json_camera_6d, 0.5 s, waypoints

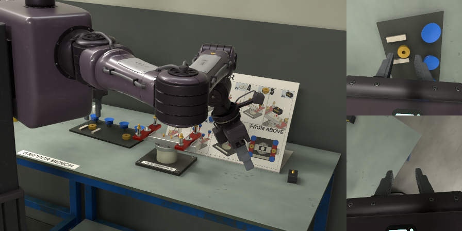R 181 113 1245, 39 84 39, 18 34 -92, 44. L -302 -1 1848, -3 94 35, 70 -23 67, 42. Base. Camera 714, 3 -94 -35
{"right": {"position": [0.181, 0.113, 1.245], "rotation": [0.903, -0.430, 0.021, 0.184, 0.344, -0.921], "gripper": 0.044}, "left": {"position": [-0.302, -0.001, 1.848], "rotation": [-0.709, -0.269, 0.652, 0.705, -0.226, 0.673], "gripper": 0.042}, "base": [0.000, 0.000, 0.000]}

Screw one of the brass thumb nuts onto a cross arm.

{"right": {"position": [0.181, 0.113, 1.245], "rotation": [0.903, -0.429, 0.021, 0.185, 0.344, -0.921], "gripper": 0.044}, "left": {"position": [-0.303, 0.038, 1.861], "rotation": [-0.709, -0.259, 0.656, 0.705, -0.220, 0.675], "gripper": 0.042}, "base": [0.000, 0.000, 0.000]}
